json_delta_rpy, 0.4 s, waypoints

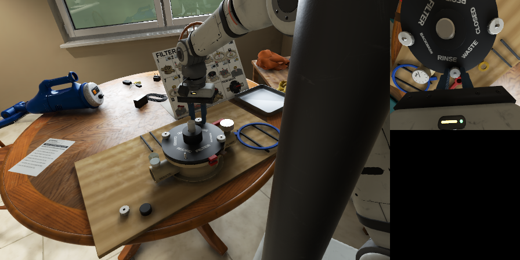R 295 526 127, -1 0 -100, -33 94 0, 26. Base. Camera -214 145 529, 64 51 -57, 56 -82 -10

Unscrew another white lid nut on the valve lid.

{"arm": {"position": {"x": 0.1, "y": -0.1, "z": 0.8}, "rotation": {"roll": 0.5, "pitch": -0.2, "yaw": 33.8}, "grip": 0.37}}
